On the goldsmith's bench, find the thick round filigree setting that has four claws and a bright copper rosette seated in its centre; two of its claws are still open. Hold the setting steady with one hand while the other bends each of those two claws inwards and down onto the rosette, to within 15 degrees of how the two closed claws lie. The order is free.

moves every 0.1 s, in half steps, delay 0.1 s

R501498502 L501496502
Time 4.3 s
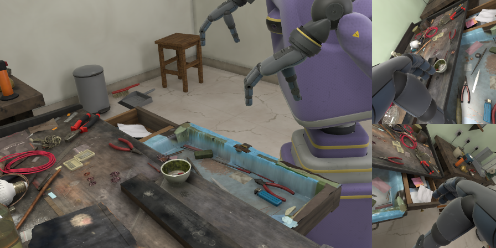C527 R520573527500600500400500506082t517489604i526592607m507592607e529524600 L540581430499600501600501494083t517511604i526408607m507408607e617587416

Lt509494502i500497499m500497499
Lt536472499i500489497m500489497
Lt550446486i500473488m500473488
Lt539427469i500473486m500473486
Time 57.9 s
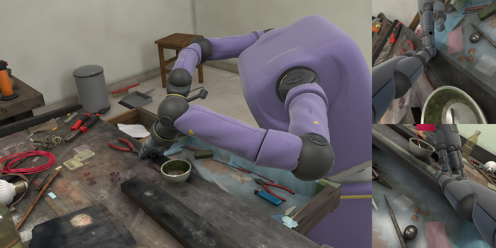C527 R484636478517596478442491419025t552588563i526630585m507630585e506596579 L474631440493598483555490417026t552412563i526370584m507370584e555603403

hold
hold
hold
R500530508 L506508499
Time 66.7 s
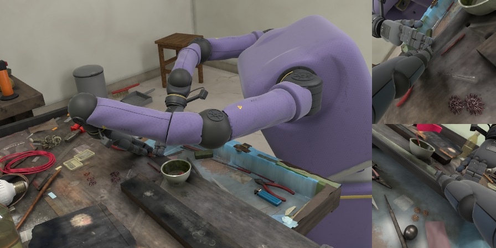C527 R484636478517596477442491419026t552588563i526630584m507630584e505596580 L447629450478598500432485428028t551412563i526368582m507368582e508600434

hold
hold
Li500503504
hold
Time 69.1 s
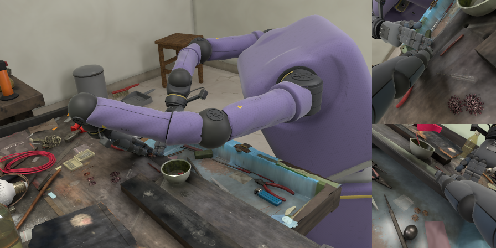C527 R484636478517596478443491419026t552588563i526630584m507630584e505596580 L447629450479598500431485429027t551412563i526369584m507369584e508600434

hold
hold
hold
Li500508508
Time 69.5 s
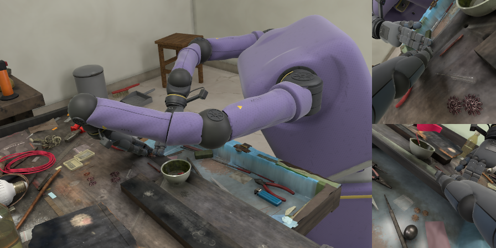C527 R484636478517596478443491419026t552588563i526630584m507630584e505596580 L447630450479598500431485429027t551412563i526370584m507370584e508600434

hold
Li500508508
R500530510
R500530510517504488500 Li500508509e505496497
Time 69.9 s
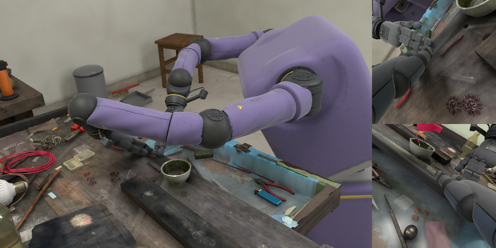C527 R484636478517596478443491419026t552588563i526630584m507630584e505596580 L447630450479598500431485429026t551412563i526370584m507370584e508600434

L501512494495504505500
L502516492
L502520492493502504500
L500520492492502506500
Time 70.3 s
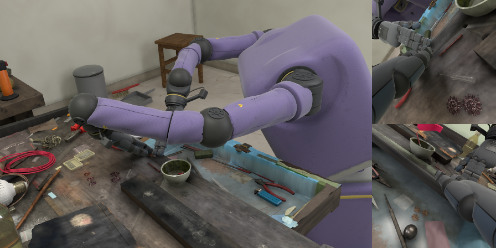C527 R484636478516596478443491418026t552588563i526630584m507630584e505596579 L448630450478598500431484429027t551412563i526369583m507369583e509599433

L499520494
Rm499472522 Li500511512
Rm499472522
Rm499472522 Li500512514
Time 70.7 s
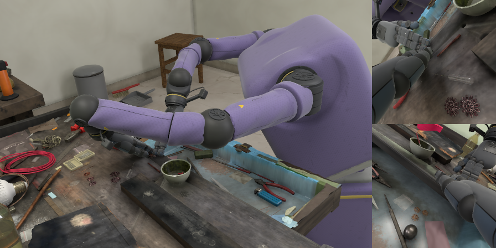C527 R484636478516596478443491418026t552588563i526630584m507630584e506596579 L448631449478598499431484429029t551412563i526367581m507367581e509599433

Rm499472522 Li500513514
Rm499472522 Li500513515
Rm499472522 Li500515516
Rm499472522 Li500514515
Rm499472522 L498514493i500516516
R504532509515504487500m499472522 L499504498495502505500i500515516
R506532508515502487500m499472522 L500494502498500501500i500516516
R507530506 L500488502500500502500i500516516
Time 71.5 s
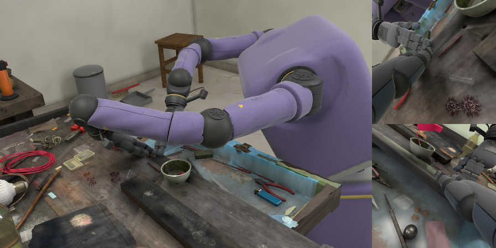C527 R484636478516596478443491418026t552588563i526630584m507630584e505596580 L448629450480598500431486429025t551412563i526371586m507371586e508599433

L500486502
L500486502497498503500
Rm499472522 L500484502497496503500i500508507
R506530508515500487500m499472522 L493482511i500507506
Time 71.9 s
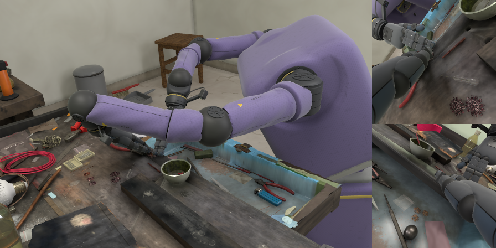C527 R484636478517596478442491419026t552588563i526630584m507630584e505596580 L448627450478598499432485428020t551412563i526376591m507376591e508598434

Rm499472522 L489480520i500498497e486482523
L485484527i500495494
L485488527i500495494
L491494520i500497497
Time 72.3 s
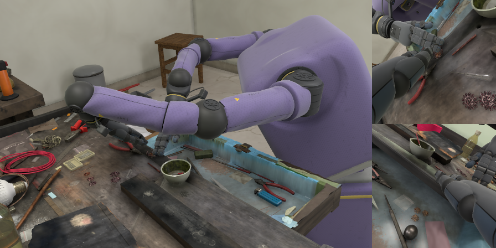C527 R484636478517596478443491419026t552588563i526630584m507630584e505596580 L444623455478598499432484428025t551412563i526372586m507372586e505594438

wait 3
Rm499471522
Rm499471522
Rm499471522
R505528505m499472522 L500494498500498500500
R501518502513500491500m499472522 L499484494502496500500
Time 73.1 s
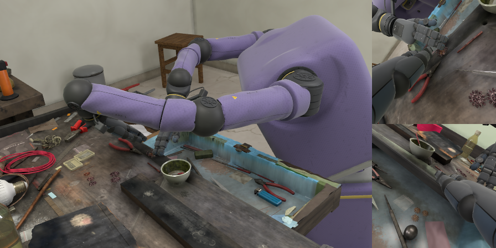C527 R484636478517596478443491419026t552588563i526630584m507630584e505596580 L444623456478598499432484428026t551412563i526370585m507370585e505594439

R496506499510500492500m499472522 L499472487502492500500
R495496495508502494500m499473521 L499468479500486500500
R493490494507502496500m499475518 L502468474500480500500
R493486494505500497500m499479515 L504472474500480500500e503478503
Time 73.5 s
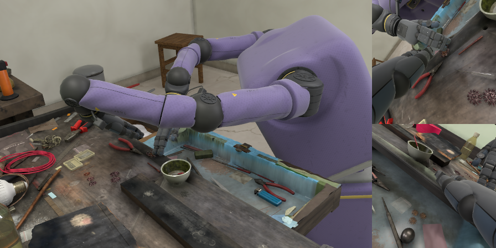C527 R483634476516596477442490419019t552588563i526623592m507623592e506595578 L443618452478597498439484423026t551412563i526370585m507370585e505591440

R495482495502500499500i500507492m499483512 L506476475500480500500
R502478500i500508492m499484511 L508478477500478500500
R506472508t499500501i500509492m500498502 L508482477500478500500
R511456515503498497500t499500500i500509492m500508493 L507482479500480500500
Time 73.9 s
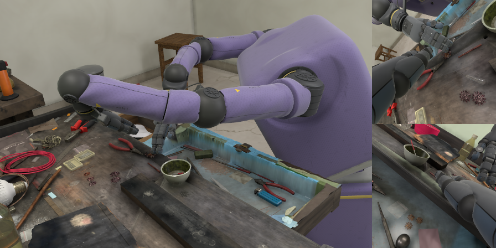C527 R482631475516596478442491419015t552588563i526619596m507619596e507594577 L443613446479598495450485415026t551412563i526370585m507370585e507588438

R515444524505496495500m500510490 L507484479500480500500
R519446533505496497500m500507492 L507484479500480500500
R523454542504496499500i500503497m500503497 L509484480498480500500
R528462548i500503497m500503497e493464548 L509486480498478500500
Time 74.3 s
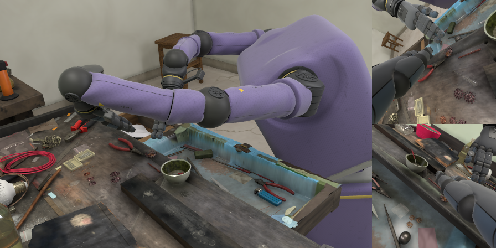C527 R484621480519596481444494417023t551588563i526628588m507628588e506588580 L444610441480598492463485408026t551412563i526370585m507370585e509586436

R531468553502498499500i500502497m500502497e496456552 L507488479500480500500
R530472554i500502497m500502497e497464555 L506490485500486500500
R528476548500500498500 L506492493500492500500
R518486529 L506496499
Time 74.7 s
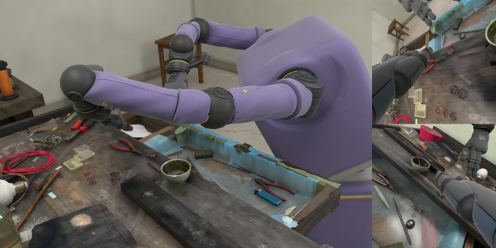C527 R490614491519597483445496416026t551588563i526630584m507630584e505579592 L445608436481598489476485404026t551412563i526370585m507370585e511586433

R506496510
hold
L503498503
hold
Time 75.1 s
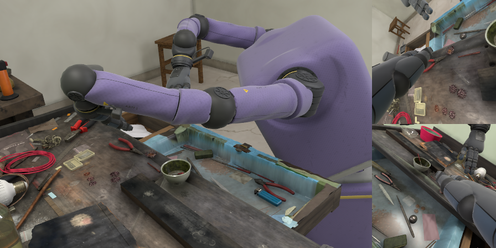C527 R492612494520597483445496417027t551588563i526631584m507631584e505577596 L445607436481598489478485404026t551412563i526370585m507370585e511586433

hold
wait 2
R503496503 L507498504
hold
hold
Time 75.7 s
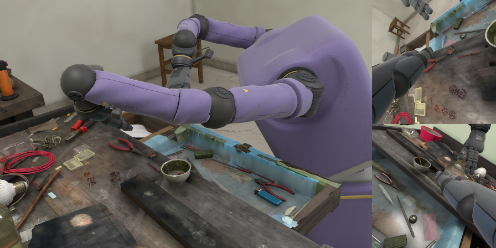C527 R492612494520596483445497417027t551588563i526631584m507631584e505577596 L445607436482598489478485404026t551412563i526370585m507370585e511586432

L505496503
hold
hold
L503498503
hold
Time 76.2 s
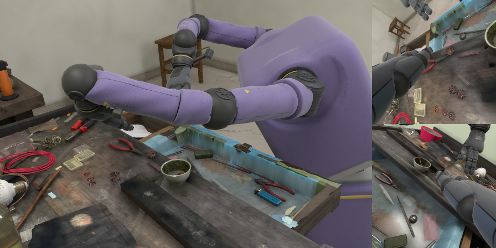C527 R492612494520597483445497417027t551588563i526631584m507631584e505577596 L445607436481598489478485404026t551412563i526370585m507370585e512586432

hold
hold
hold
hold
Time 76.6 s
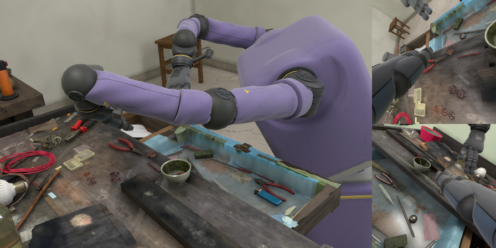C527 R492612494520597483445497417027t551588563i526631584m507631584e505577596 L445607436481598489478485404026t551412563i526370585m507370585e512586432

hold
hold
hold
hold
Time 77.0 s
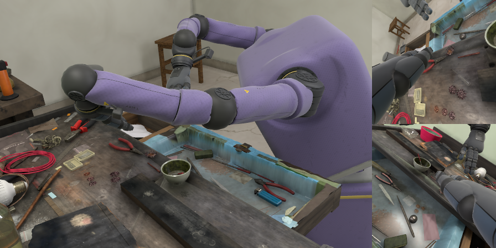C527 R492612494520597483445497417027t551588563i526631584m507631584e505577596 L445607436481598489478485404026t551412563i526370585m507370585e511586432

done
